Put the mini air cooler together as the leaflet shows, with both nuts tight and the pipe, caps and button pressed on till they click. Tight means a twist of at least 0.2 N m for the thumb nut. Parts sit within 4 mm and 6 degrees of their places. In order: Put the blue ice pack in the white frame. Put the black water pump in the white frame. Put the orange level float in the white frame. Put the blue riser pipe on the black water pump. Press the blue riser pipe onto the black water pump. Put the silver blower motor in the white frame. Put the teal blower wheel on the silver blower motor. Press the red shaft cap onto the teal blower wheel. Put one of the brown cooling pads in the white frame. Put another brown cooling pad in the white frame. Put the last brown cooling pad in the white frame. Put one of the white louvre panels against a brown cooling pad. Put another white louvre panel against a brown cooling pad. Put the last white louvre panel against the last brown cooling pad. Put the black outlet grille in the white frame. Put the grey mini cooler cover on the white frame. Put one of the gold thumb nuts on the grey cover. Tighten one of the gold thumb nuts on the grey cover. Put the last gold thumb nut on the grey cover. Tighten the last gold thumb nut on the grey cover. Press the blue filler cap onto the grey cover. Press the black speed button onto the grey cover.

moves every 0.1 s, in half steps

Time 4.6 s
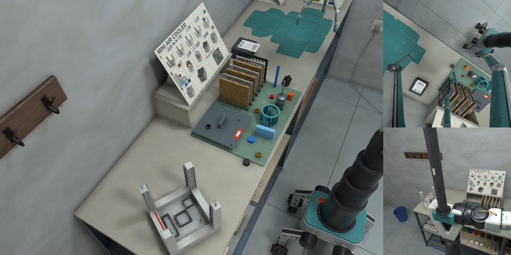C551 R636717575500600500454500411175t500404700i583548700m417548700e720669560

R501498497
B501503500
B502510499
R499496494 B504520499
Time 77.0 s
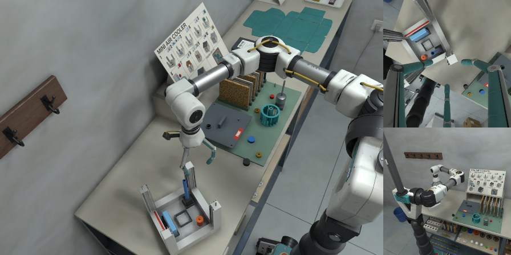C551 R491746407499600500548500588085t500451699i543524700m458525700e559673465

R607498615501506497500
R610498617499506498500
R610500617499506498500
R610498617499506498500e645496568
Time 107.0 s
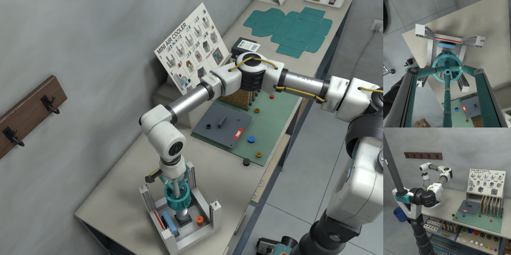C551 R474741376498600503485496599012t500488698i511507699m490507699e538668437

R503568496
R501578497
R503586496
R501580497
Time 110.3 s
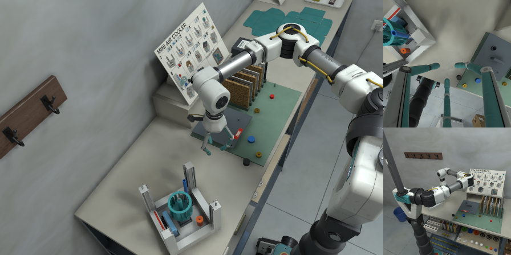C551 R507750424498600503561499579046t500471700i526515700m474515699e581672480

R594516629499564498500
R592516630499564498500
R592518630497564499500
R594518629500564500500
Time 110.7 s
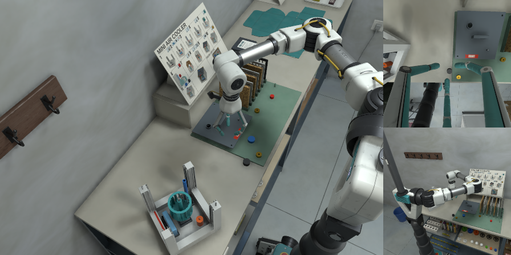C551 R525754450499600502589500546046t500471700i526515700m474515699e605675488

R595516630500564500500
R594516629500564500500e632496507
R592516630500564500500
R592516630500564500500
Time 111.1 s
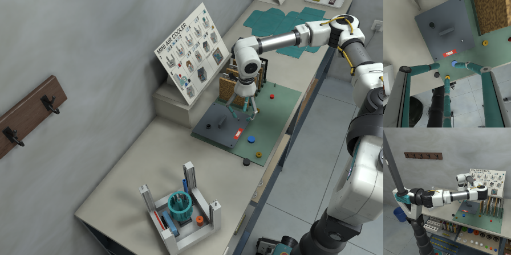C551 R540757470499600501599501514046t500471700i526515700m474515699e629675490

R593516631500564500500
R593516631500564500500
R595516630500564500500
R594516629500564500500
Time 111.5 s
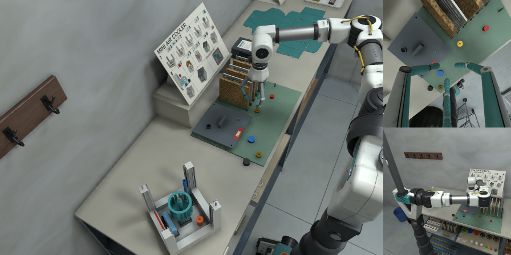C551 R558761496499600501596501471046t500471700i526515700m474515699e646676488

R594514629500564500500
R590516626500562500500
R588516623500560500500
R582528615501556497500
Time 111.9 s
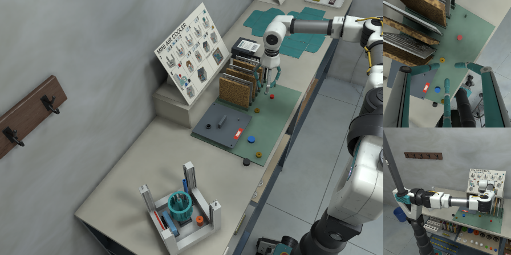C551 R574764518499600500579500438046t500471700i526515700m474515699e656676485

R576540604502552499500
R561568585502544499500
R550590566502534499500
R532608542502522499500e469516510
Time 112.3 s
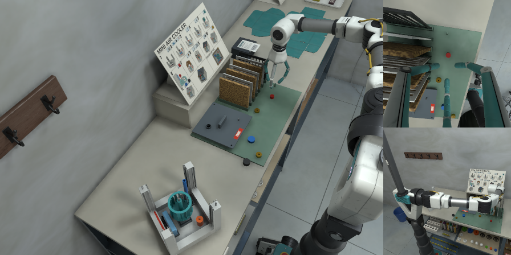C551 R585775535500600499558499419046t500471700i526515700m474515699e656678485

R519610522
R507590508503504501500
R502566499
R503536496
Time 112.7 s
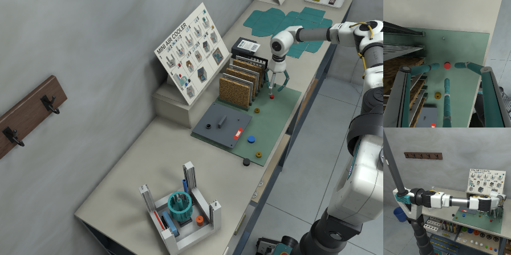C551 R587792538501600500554499416046t500471700i526515700m474515699e651681487

R503516496
hold
R500498496
hold
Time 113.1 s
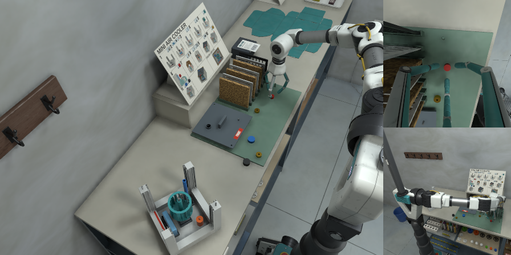C551 R588794538500600500554500416046t500471700i526515700m474515699e650681487

hold
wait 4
R500504496t500505500i495498500m504498500
R502514495
R502524495t500505500i496497500m504498500
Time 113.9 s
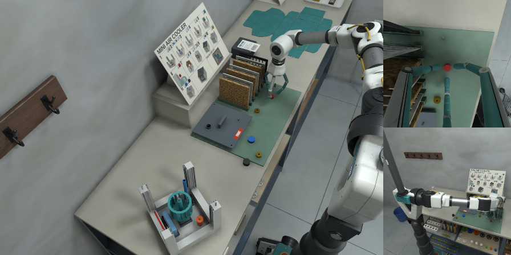C551 R587795538500600500554500416039t500475699i522513700m477513699e650682487

R501528497t500505500i496497500m504498500
R499524498t500505500i496497500m504498500
R501516497t500505500i495498500m504498500
R503508496t500505500i495498500m504498500
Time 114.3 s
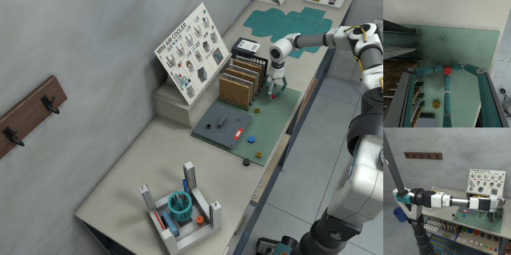C551 R587800538500600500554500416026t500482699i516510700m482510699e648683487

R502502495t500505500i496498500m504497500
R500500496t500505500i496497500m504497500
Rt500505500i496497500m504497500
Rt500502499i497498499m502499499
Rt500505497i492495496m507496497
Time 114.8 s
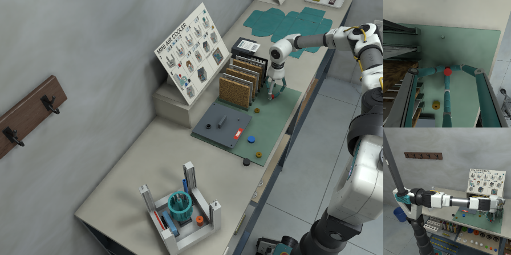C551 R587801538500600500554500416018t500486700i514508700m486508700e648684487

Rt500509496i486492494m512493495
R503492496t500511497m514492495
R503474496t500510497
R501448497i487492495m513493495
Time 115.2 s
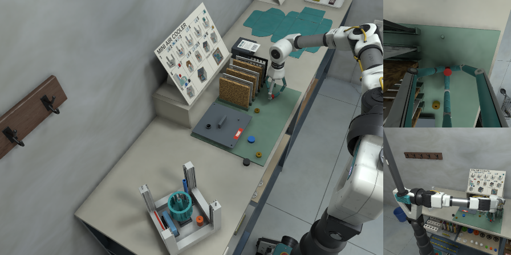C551 R587801538500600500554500416016t500487699i513508699m486508699e648683487

R500418496
R499396494
R494388485
R486392474
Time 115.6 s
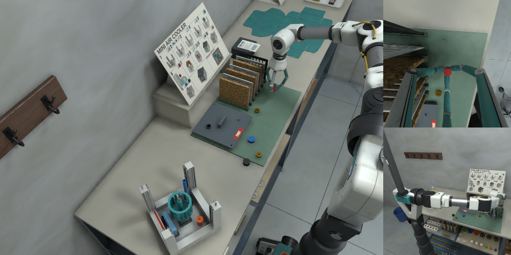C551 R587785538500600501554501416016t500487699i513508699m486507699e654679486

R472410454
R457430435
R441450414
R431466399
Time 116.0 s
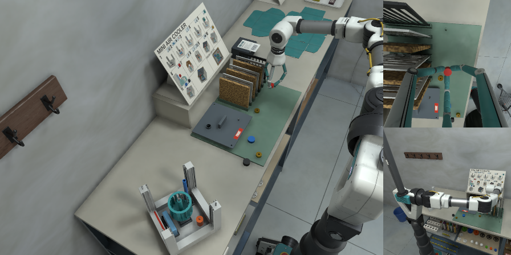C551 R581772528500600501554501416016t500487699i513508699m486507699e657677485

R420472384m514494495
R414472374
R411470368e458496514
R409472365e442494516
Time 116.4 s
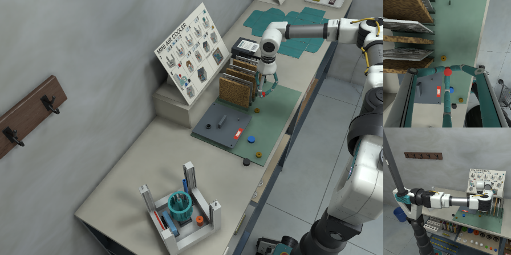C551 R568768511500600501554501416016t500487699i513508699m487508699e651677487

R410472367
R410472367
R410472367
R410472367
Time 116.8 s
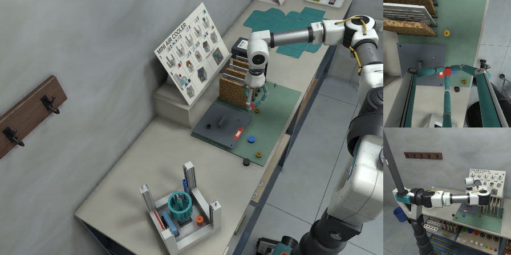C551 R550763486500600501554501416016t500487699i513508699m487508699e638676489

R410472367e399496508
R410472367e389494502
R410470367498500501500e383490496
R410472367
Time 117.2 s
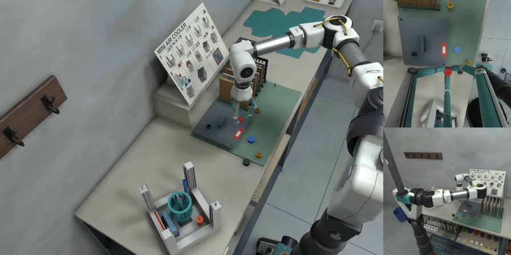C551 R535758463500600501554500416016t500487699i513508699m487508699e618675490

R410472367
R410472367
R412472366
R410472367
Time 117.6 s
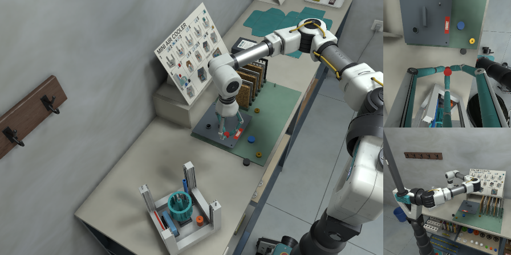C551 R519754441500600500554500416016t500487699i513508699m487508699e594674486

R412472366
R410472367e372486434
R410472367
R410470367
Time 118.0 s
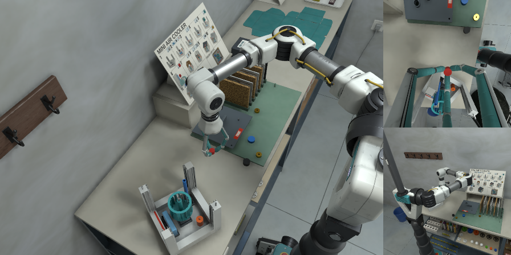C551 R505750421501600500554500416016t500487699i513508699m487508699e571672474

R410472367
R411472368
R414472369
R417474374
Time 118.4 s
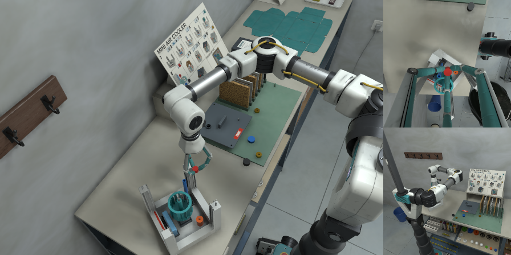C551 R487745396501600500554500416016t500487699i513508699m487508699e551670457

R428476391
R441484409
R456498433
R468516451
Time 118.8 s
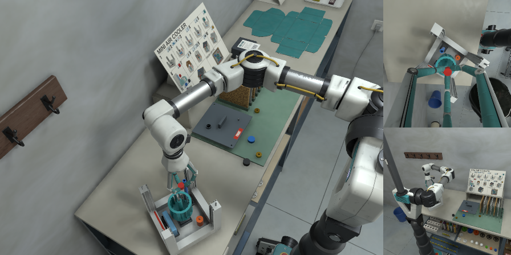C551 R476742379501600500554500416016t500487699i513508699m487508699e540669440

R482538471
R491552484
R499552494
R501540497
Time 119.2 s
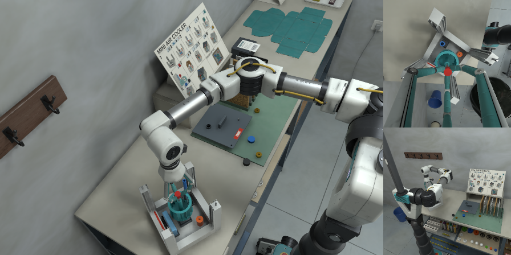C551 R473750376500600500554500416016t500487699i513508699m487508699e538673437

R503524496
hold
hold
R501500497
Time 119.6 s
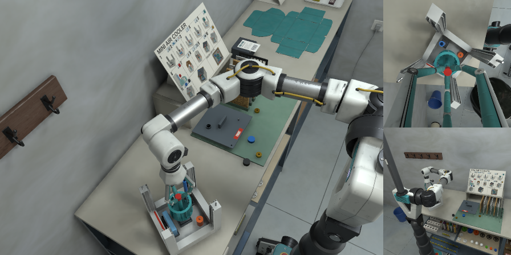C551 R473753376500600500554500416016t500487699i513508699m487508699e538675437

hold
Rt500508497i486492494m514494495
hold
hold
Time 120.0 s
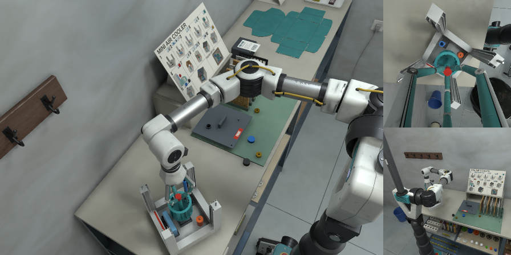C551 R473753376500600500554500416016t500487698i513508699m487508699e538675437

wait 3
R501500497
hold
hold
R503502501
R504504503
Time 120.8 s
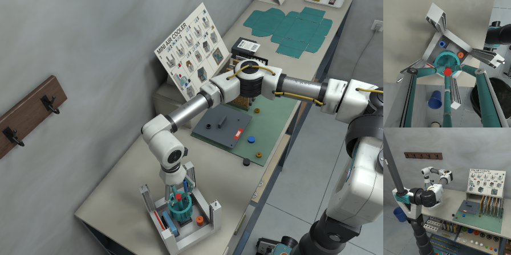C551 R473754376500600500554500416016t500487698i513508699m487508699e538675437

R504506503
R502506499
R501506497
R501506497
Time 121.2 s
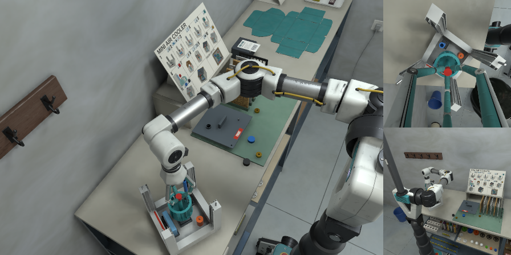C551 R473755377500600500554500416016t500487698i513508699m487508699e538676437

R501508497
R501510497t500508498i485493494
R501508497
hold
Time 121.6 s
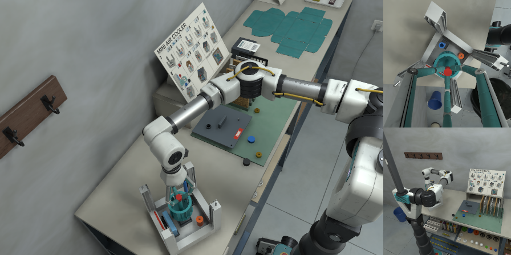C551 R473757377500600500554500416016t500487699i513508699m487508699e538677437

hold
hold
R501504497t501511496i481490492m517492493
R501508497t501519492i471484486m527486487
R501512497t501524491i466481483m533483484
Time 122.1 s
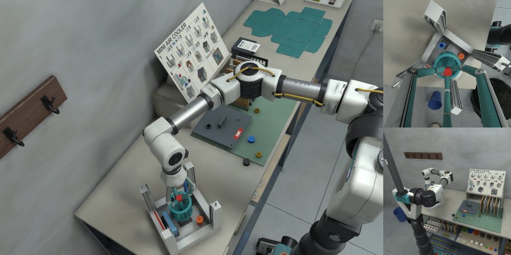C551 R473758377500600500554500416015t500488698i512508699m487508698e538677437

R501512497t501523491i465481482m533483484
R501516497i465480482
R503518496
R503520496i466480482
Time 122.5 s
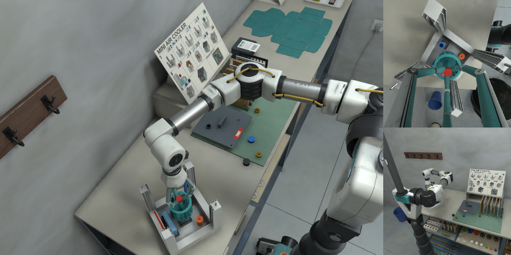C551 R473759377500600500554500416014t500489698i512508699m488507698e538678437

R501520497
hold
Rt500525490i468481484m531482485
R504518498
hold
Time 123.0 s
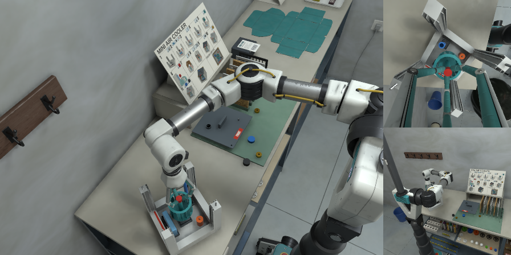C551 R473760377500600500554500416014t500489698i512508698m488506698e538679437

R504518498
R504516498t500518493i475485489m524487490
R504508498t500506498i491495497m509496497
R503500496t500499500i501500500m500501500
R504498498t500499500m499501500
Rt500499500i501501500m499501500
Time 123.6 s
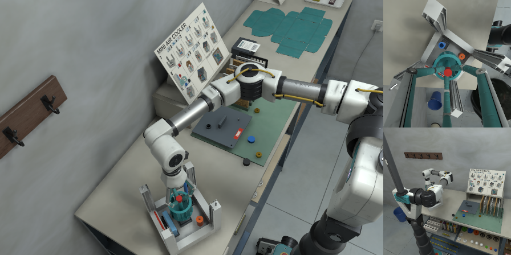C551 R473760377500600500554500416017t500487698i514509699m486507698e538679437

Rt500498500i501501500m499501500
Rt500497500i503502500m498502500
Rt500497500i502501500
Rt500499500
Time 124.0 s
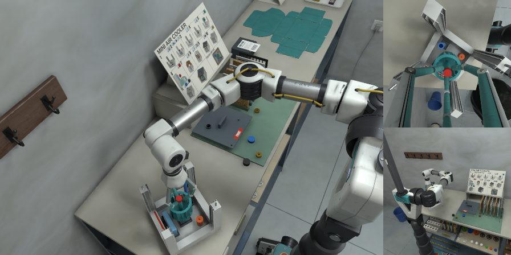C551 R474760377500600500554500416024t500483698i517510699m483509698e539679437

R501494497t500496500i502501500m497502500
R502472499t500490501i507503501m493504501
R503450505500498500500i507503501
R511434524500490500500t500494501m496503501
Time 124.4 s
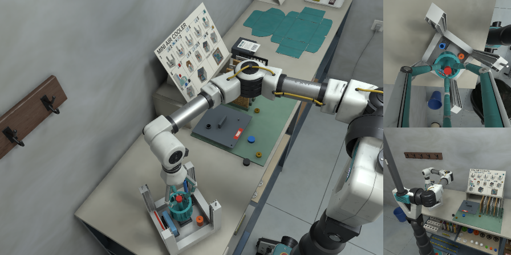C551 R474755378500600500555500416040t500473699i523513699m477513699e539677438

R522436547500480500500i502501500
R532454571500472500500m499501500
R540474592500464500500
R549494614502456499500
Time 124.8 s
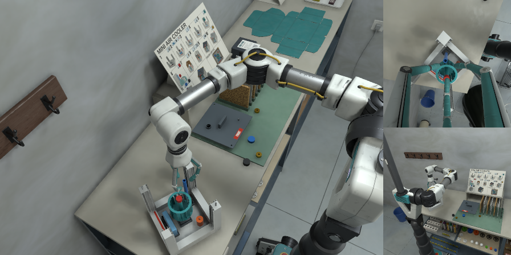C551 R479748390499600500568500427043t500472699i524514699m476514699e545672448

R557500633502448499500
R562502646502444499500
R565504651501442497500
R565504651501440497500
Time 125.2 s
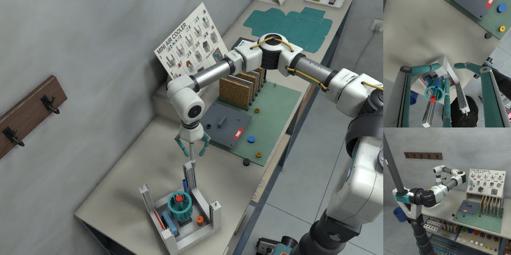C551 R490748416500600500588500453043t500472699i524514699m476514699e560672466

R565504651501440497500
R565502651500440500500
R565502651500440500500e612498566
R565502651502440499500
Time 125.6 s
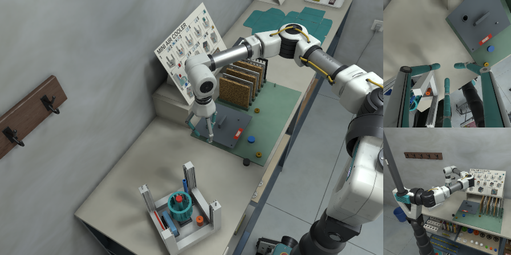C551 R501749443500600499599500487043t500472699i524514699m476514699e579673479

R565502651502440499500
R563502652502440499500
R565502651500440500500
R565502651502440499500
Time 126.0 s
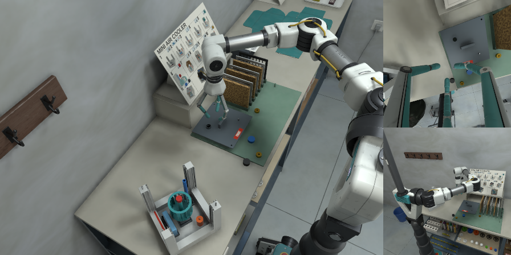C551 R512750469500600499597500523043t500472699i524514699m476514699e597673486

R565502651502440499500
R565504651502440499500e572500515
R565504651500440500500e566496512
R565502651500440500500e558500507
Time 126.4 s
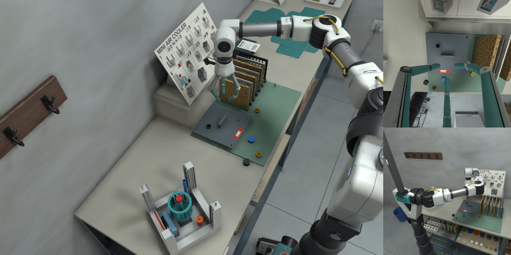C551 R523751496500600499583500555043t500472699i524514699m476514699e611673489

R563502651501440502500e544504505
R559502641503444501500
R552502624503450501500
R543506599503460501500
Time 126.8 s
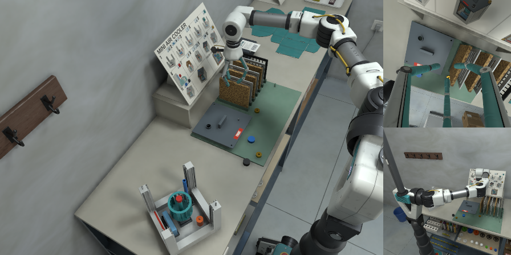C551 R532752518500600499564501577043t500472699i524514699m476514699e617674490

R534512575502468499500
R522526547502480499500
R512534525502488499500
R505528509
